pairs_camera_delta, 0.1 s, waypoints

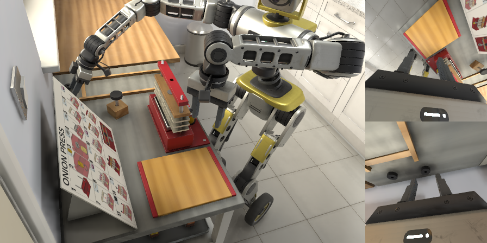R -429 -124 1180, -53 72 44, 33 65 -68, 47. L 64 -10 803, -7 73 68, -86 -39 34, 57. Base. Camera 801, 6 -74 -67

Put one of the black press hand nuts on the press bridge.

R: position x=-21 y=+27 z=+17 rotation rx=+0.0 ry=+0.1 rz=+0.0 | L: position x=+0 y=+0 z=-1 rotation rx=-0.4 ry=+0.1 rz=-0.1 | base forward=+0 left=+0 turn_left=+0.0
